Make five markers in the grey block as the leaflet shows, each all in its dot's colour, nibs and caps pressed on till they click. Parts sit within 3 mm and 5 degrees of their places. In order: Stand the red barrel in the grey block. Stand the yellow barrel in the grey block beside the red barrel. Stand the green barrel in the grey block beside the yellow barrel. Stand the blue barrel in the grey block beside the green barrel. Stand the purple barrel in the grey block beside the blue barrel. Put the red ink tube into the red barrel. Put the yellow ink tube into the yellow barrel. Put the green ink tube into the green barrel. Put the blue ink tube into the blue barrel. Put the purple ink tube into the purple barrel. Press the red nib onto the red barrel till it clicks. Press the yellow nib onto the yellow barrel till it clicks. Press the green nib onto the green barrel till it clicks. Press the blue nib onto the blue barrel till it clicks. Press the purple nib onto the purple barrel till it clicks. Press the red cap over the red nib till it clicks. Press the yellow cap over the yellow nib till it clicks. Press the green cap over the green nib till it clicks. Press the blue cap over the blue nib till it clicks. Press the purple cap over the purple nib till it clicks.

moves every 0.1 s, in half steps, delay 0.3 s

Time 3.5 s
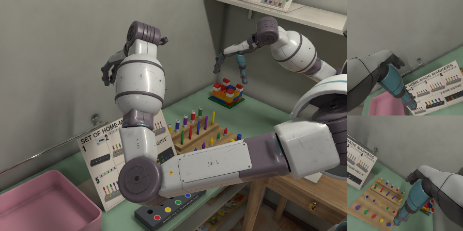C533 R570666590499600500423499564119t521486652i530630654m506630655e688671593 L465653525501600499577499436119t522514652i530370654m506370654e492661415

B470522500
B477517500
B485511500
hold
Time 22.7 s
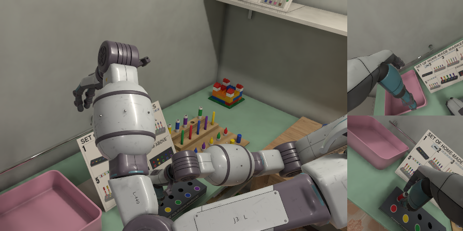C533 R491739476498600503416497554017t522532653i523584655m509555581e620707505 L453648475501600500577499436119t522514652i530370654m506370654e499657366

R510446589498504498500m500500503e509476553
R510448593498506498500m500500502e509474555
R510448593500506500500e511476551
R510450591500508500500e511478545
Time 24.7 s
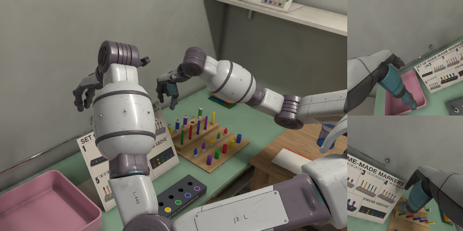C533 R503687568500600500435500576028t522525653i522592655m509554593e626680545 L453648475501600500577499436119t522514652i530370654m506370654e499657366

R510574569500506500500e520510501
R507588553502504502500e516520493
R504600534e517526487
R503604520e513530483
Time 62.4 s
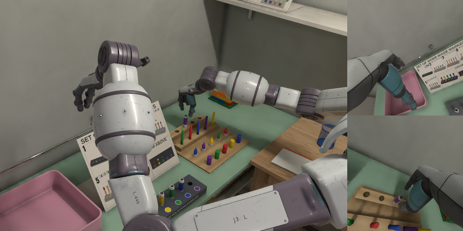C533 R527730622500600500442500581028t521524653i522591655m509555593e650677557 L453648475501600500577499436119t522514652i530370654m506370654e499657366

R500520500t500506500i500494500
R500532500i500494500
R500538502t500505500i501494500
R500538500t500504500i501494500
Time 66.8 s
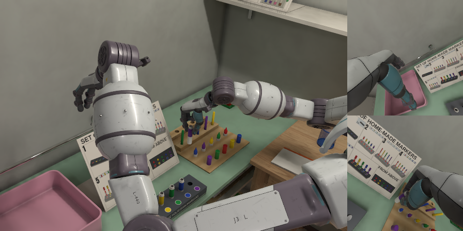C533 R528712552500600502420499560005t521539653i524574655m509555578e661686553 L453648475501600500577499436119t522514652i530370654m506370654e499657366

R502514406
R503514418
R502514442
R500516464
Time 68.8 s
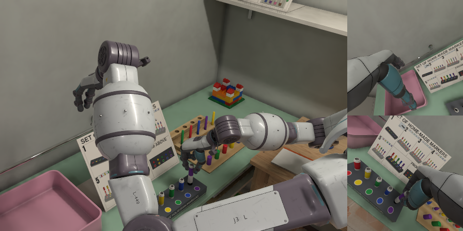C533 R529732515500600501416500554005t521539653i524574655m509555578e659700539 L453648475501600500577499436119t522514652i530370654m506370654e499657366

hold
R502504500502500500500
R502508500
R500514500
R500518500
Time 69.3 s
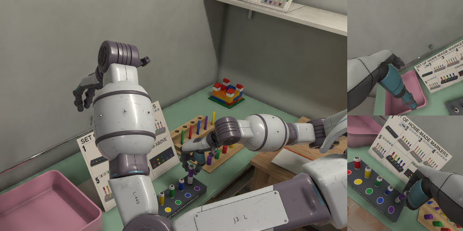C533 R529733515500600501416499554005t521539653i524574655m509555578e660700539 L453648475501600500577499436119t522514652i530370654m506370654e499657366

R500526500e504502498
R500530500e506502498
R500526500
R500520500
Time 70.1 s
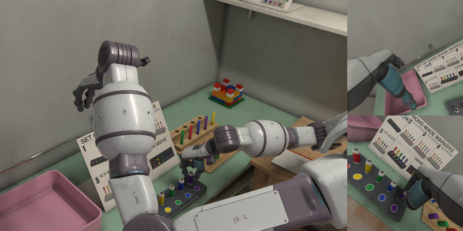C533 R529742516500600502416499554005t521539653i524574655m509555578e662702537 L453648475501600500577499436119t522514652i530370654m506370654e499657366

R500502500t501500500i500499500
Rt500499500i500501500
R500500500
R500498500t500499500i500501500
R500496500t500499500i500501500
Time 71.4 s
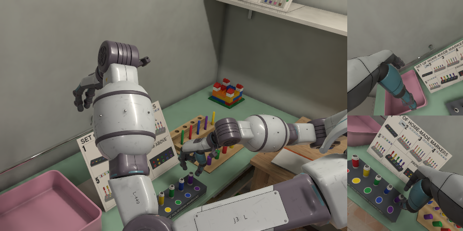C533 R529733517499600502416499554021t521529653i523586654m509554585e661700540 L453648475501600500577499436119t522514652i530370654m506370654e499657366

R503488604500520500500
R504490602500522500500e505480520
R502490602500522500500e501478520
R503490604502522500500e499480518
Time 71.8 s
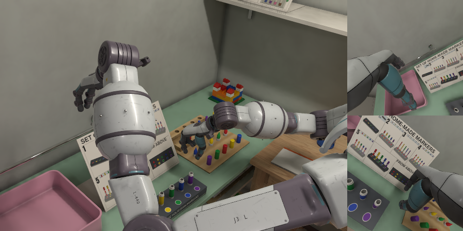C533 R530728538500600501421499561022t521528653i522587655m509554592e664694546 L453648475501600500577499436119t522514652i530370654m506370654e499657366

R503492604502522500500e497482516
R504494602500520500500
R504494602500516500500
R504496602502510500500
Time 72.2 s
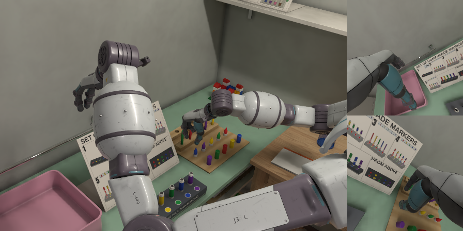C533 R531725561500600500432500573022t521528653i522587655m509554592e664690550 L453648475501600500577499436119t522514652i530370654m506370654e499657366

R504500596502506500500
R505504582
R503514552
R500520526
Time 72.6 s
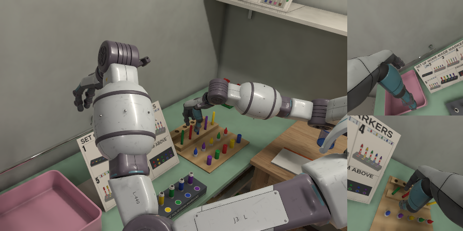C533 R532725583501600500441501581022t521528653i522587655m509554592e663686553 L453648475501600500577499436119t522514652i530370654m506370654e499657366

R499514508
hold
hold
hold
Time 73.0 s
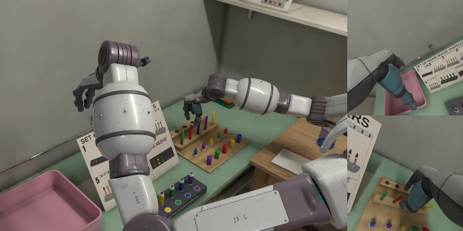C533 R532727596501600500442501582022t521529653i522587655m509554592e662684555 L453648475501600500577499436119t522514652i530370654m506370654e499657366

R502508500t500501500i500498500e504498502
R502514500t500505500i501494500e504500502
R500522502e504504498
R500526500t500504500i501494500
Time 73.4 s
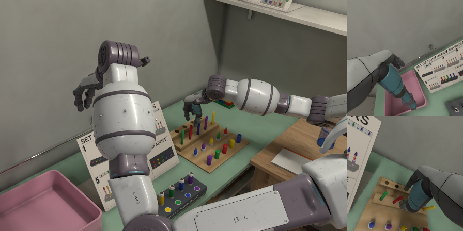C533 R532728596500600500442500582022t521529653i522587655m509554592e662684554 L453648475501600500577499436119t522514652i530370654m506370654e499657366

R500526500t500503500i500495500
R500522498t500503500i500495500
R500516498t500504500i501495500
R500510500t500504500i501494500
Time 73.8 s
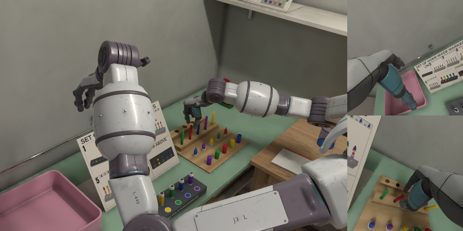C533 R533732596501600500442500582014t521533653i523581655m509554592e663685554 L453648475501600500577499436119t522514652i530370654m506370654e498657366

Rt500504500i501495500
Rt500504500i501495500
Rt500504500i501495500
Rt499504500i500495500
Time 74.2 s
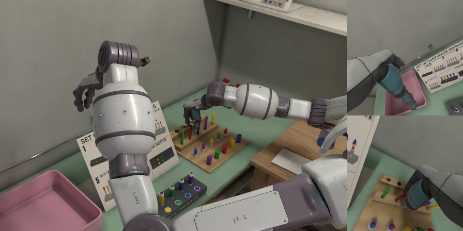C533 R532736596500600500442500582007t522537653i524575655m509554592e662686553 L453648475501600500577499436119t522514652i530370654m506370654e498657366

Rt500501500i500498500
R500498500t500504499i500496498m500500499
R500492500t501507498i501492497m500500496
R500484500t501509497i501491496
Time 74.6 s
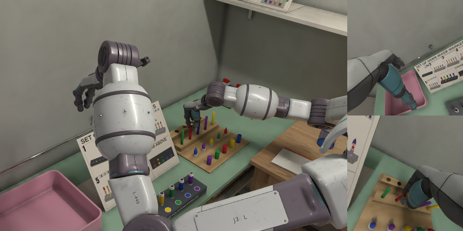C533 R532736596500600500442500582001t521541653i525570656m509554592e662686553 L453648475501600500577499436119t522514652i530370654m506370654e498657366

R500476500m500500496
R502472500t501509497i501490497m500500496
R500472500m500500496
R500478500t501509498m500500496
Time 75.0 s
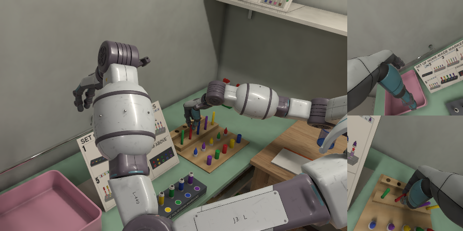C533 R532734596500600500442500582000t521541653i524569655m509554589e663686554 L453648475501600500577499436119t522514652i530370654m506370654e498657366

R500488500
Rm500500496
hold
hold
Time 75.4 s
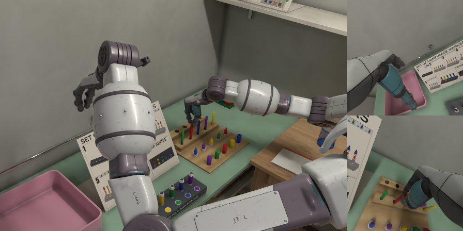C533 R533728596500600500442500582000t521542653i524569655m509554584e663684555 L453648475501600500577499436119t522514652i530370654m506370654e498657366

R498484500m500501498
R498468496
R495446486
R490434469e491482511
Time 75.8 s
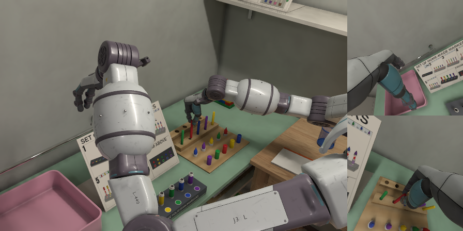C533 R533728596500600500442500582000t521542653i524569655m509554580e663684555 L453648475501600500577499436119t522514652i530370654m506370654e498657366

R481430447500498500500e482484507
R474438428500496500500e474492500
R469452416500492500500
R468466410498490500500
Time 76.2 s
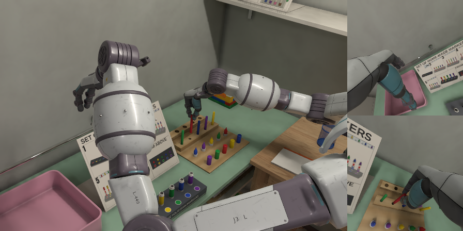C533 R531717593500600500442500582000t521542653i524569655m509555579e661681557 L453648475501600500577499436119t522514652i530370654m506370654e498657366

R466474406498490500500
R466478406500490500500
R466486404500488500500e463506484
R466492404500486500500e463506484
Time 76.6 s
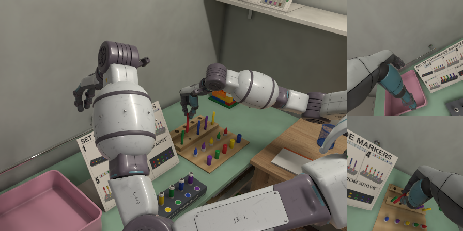C533 R525706575499600501438499578000t521542653i524569655m509555579e655681555 L453648475501600500577499436119t522514652i530370654m506370654e499657366

R466496402500486500500e461510480
R468500400500486500500
R466500402500484500500
R466502404500484500500
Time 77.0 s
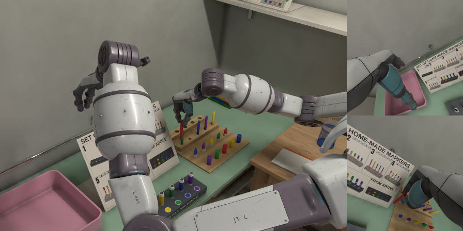C533 R518702554499600501431498573000t521542653i524569655m509555579e647683552 L453648475501600500577499436119t522514652i530370654m506370654e499657366

R466504404500486502500
R466504402498488502500e456510469
R466506402498488500500
R466504404500490500500
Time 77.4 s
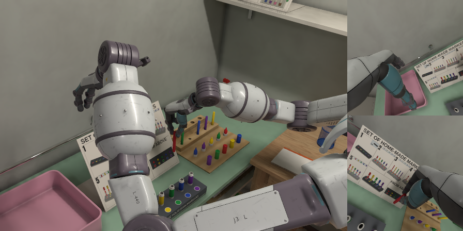C533 R510703533499600502423498564000t521542653i524569655m509555579e638686546 L453648475501600500577499436119t522514652i530370654m506370654e499657366

R466506402500492502500
R466506402500492502500e451508457
R468508402e449504455
R468506406500498500500
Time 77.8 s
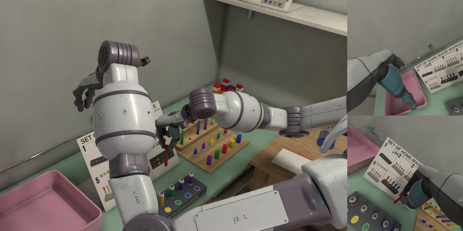C533 R503704511498600501418498557000t521542653i524569655m509555579e627689538 L453648475501600500577499436119t522514652i530370654m506370654e498657366

R469508412500498500500
R473512420
R480514443
R488512465
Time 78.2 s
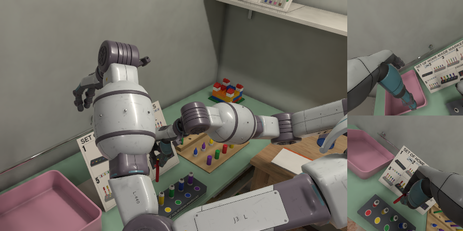C533 R495705490498600501416497554000t521542653i524569655m509555579e616690527 L453648475501600500577499436119t522514652i530370654m506370654e499657366

R497508488
R500504498
hold
R500500500
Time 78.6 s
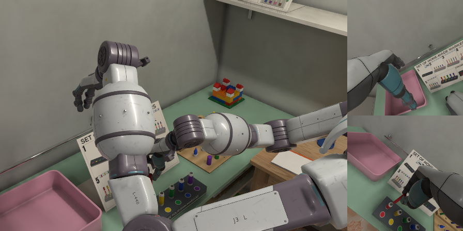C533 R491708477498600502416497554000t521542653i524569655m509555579e609692518 L453648475501600500577499436119t522514652i530370654m506370654e499657366

R500500500
R500506498
R502514498e504502504
R502518498
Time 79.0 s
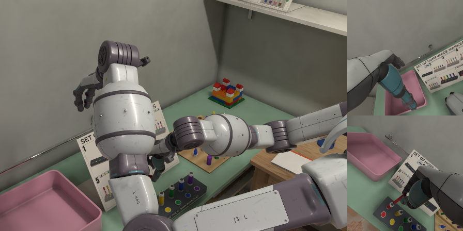C533 R491709476498600501416497554000t521542653i524569655m509555579e609692518 L453648475501600500577499436119t522514652i530370654m506370654e499657366

R502516500
R500510500
hold
hold
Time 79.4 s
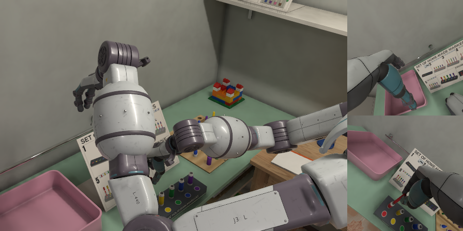C533 R491712476498600501416497554000t521542653i524569655m509555579e610693518 L453648475501600500577499436119t522514652i530370654m506370654e499657366

Rt503509498
hold
R500504498
R500510498
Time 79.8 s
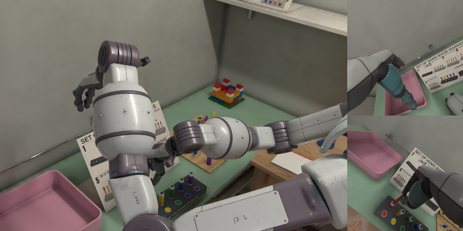C533 R491712476498600501416497554000t521542653i524569655m509555579e611693518 L453648475501600500577499436119t522514652i530370654m506370654e498657366

R500518500
R500522500
R500534500
R500544500
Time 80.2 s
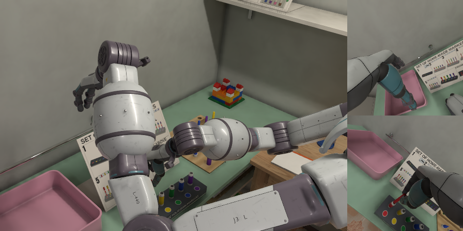C533 R491714476498600501416497554000t522542653i524569655m509555579e611694518 L453648475501600500577499436119t522514652i530370654m506370654e498657366

R500552500
R500552500e516512497
R502550500e514510499
R500544500t501509497e512510497
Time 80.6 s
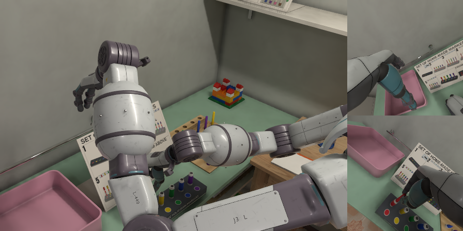C533 R491722476498600501416497554000t522542653i524569655m509555579e613696517 L453648475501600500577499436119t522514652i530370654m506370654e499657366

R500536500
R500524500
R502512500
hold
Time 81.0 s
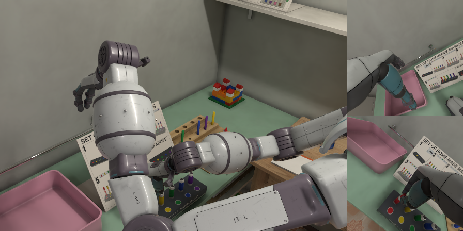C533 R491733476498600501416497554000t522542653i524569655m509555579e616699516 L453648475501600500577499436119t522514652i530370654m506370654e499657366

hold
hold
R498504500t501507499i501493498
Rt500502499i500498499
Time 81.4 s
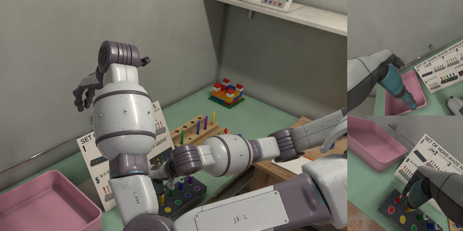C533 R491735476497600501416497554000t522542653i524569655m509555579e617700515 L453648475501600500577499436119t522514652i530370654m506370654e499657366

Rt500499500i500501500
hold
R500502502t500499500i500501500
R500498502i500501500
R500486500t501497500i500503500
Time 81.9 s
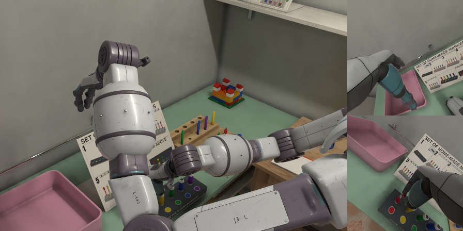C533 R491735476497600501416497554001t521541653i524570655m509555579e617700515 L453648475501600500577499436119t522514652i530370654m506370654e499657366

R502474504t501492500i499509499m500499503
R509466521t500490500i498513499m500497505
R519468545t499489500i498513500m500499509
R534478570498502500500m500500505e537490550
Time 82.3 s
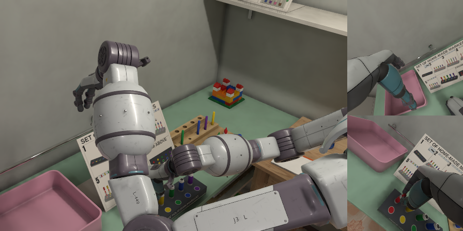C533 R491734476498600501416497554004t521539653i524572655m509555579e617700515 L453648475501600500577499436119t522514652i530370654m506370654e499657366

R543488587t500497500m500500503e552490559
R544492597500504500500t500500501m500500503e558490558
R544494597500506498500t500502501e559490554
R544496597500506498500t500502500m499500503e559490550
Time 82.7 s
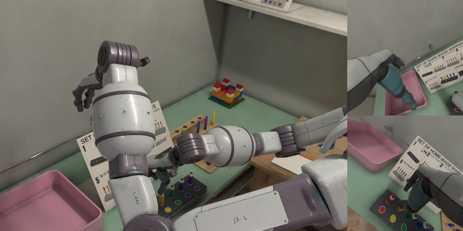C533 R495727485497600501416497554022t521528653i522586655m509554587e621698522 L453648474501600500577499436119t522514652i530370654m506370654e499657366

R544498595500508498500m499500503e559490548
R544496597500510500500e557488544
R544496597500510500500m500501502e557486542
R546496597500510498500e556484538
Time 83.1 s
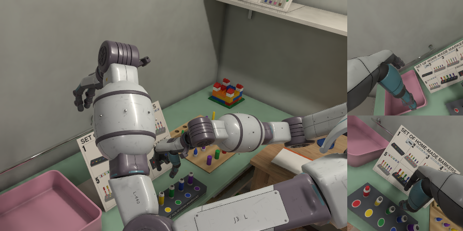C533 R505726506498600501418497557021t521528654i522587655m509553590e634696534 L453648475501600500577499436119t522514652i530370654m506370654e499657366

R546498595500510498500e554484535
R544498597500512500500e554482533
R544500595498512498500e552482531
R544498597500512498500e550480529
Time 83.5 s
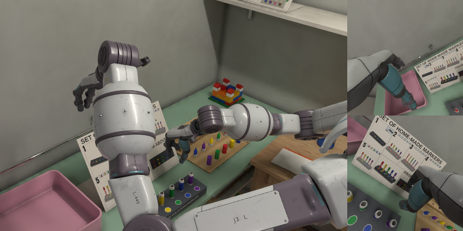C533 R515725527498600501422498563021t521529653i522587655m508554592e647693543 L453648475501600500577499436119t522514652i530370654m506370654e499657366

R544500597500512500500e550480527
R544500597500512500500
R544498597500510498500
R544498595500510498500
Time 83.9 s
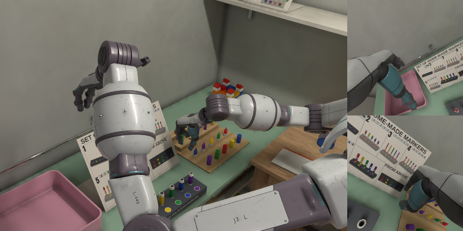C533 R525724548499600501428499570021t521529653i522587655m508554593e658689550 L453648475501600500577499436119t522514652i530370654m506370654e499657366

R544498595500510500500
R546500597500510500500e543474523
R546498597500510500500e539470522
R544498597500508500500e535474518
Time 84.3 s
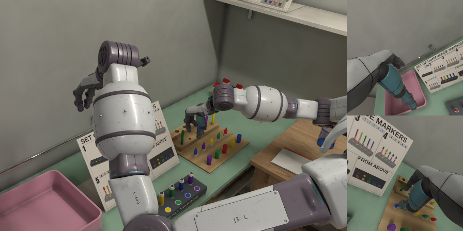C533 R535724570499600500434500575021t521529653i522587655m508554593e668684555 L453648475501600500577499436119t522514652i530370654m506370654e499657366

R544500595500506500500e533476516
R546502595502506500500
R544498597502504500500
R544500597
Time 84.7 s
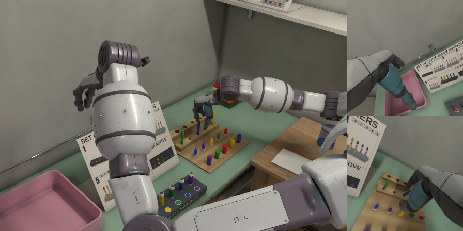C533 R545724591499600500440500580021t521529653i522587655m508554593e677679559 L453648475501600500577499436119t522514652i530370654m506370654e499657366

R544504595500502500500
R540506589
R537508578e513480511
R525514552
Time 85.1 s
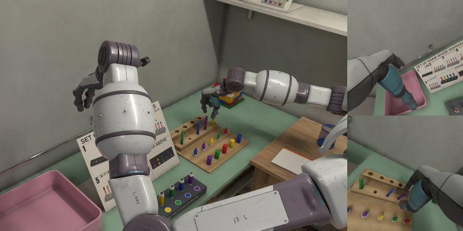C533 R555724612500600500442500581021t521529653i522587655m508554593e683674562 L453648475501600500577499436119t522514652i530370654m506370654e499657366

R512520525
R504518506
hold
hold
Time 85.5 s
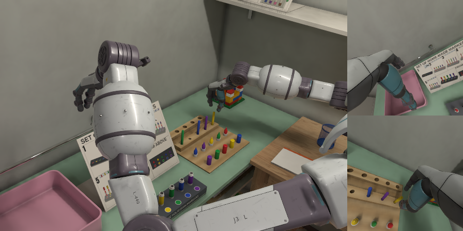C533 R562726629500600500442500582021t521529653i522587655m508554593e686670564 L453648475501600500577499436119t522514652i530370654m506370654e499657366

hold
hold
hold
R500506500t500503500i500496500
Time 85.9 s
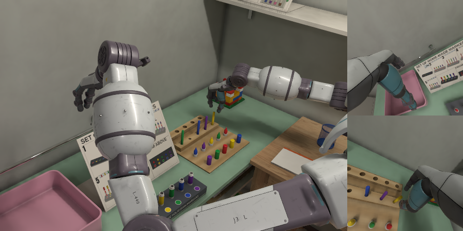C533 R563728629500600500442500582021t521529653i522587655m508554593e686671564 L453648475501600500577499436119t522514652i530370654m506370654e499657366

R500514500t500504500i501494500
R500522500t500504500i501494500
R500526502t500504500i501494500
R500526500t500504500i500494500
R500522500i500494500
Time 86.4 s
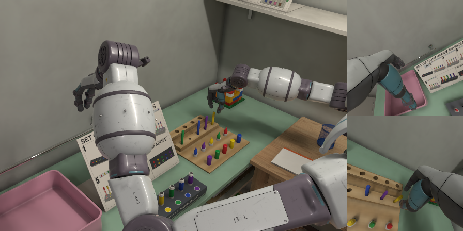C533 R563729629500600500442500582017t521531653i523584655m508554593e686672564 L453648475501600500577499436119t522514652i530370654m506370654e499657366

R500514500t500504500i501494500
R500508500t500504500i501494500
Rt500504500i501494500
Rt500504500i501494500
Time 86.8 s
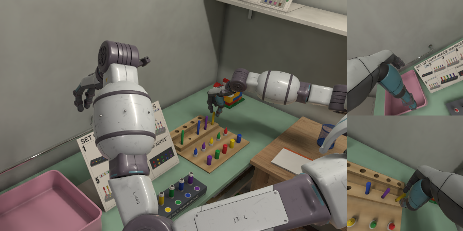C533 R563735629500600500442500582009t521535653i523577655m508554593e685674562 L453648475501600500577499436119t522514652i530370654m506370654e499657366

Rt500504500i501494500
Rt500501500i500498499
Rt500505498i500495497m500500498
R500500500t501509497i501492496m500499496
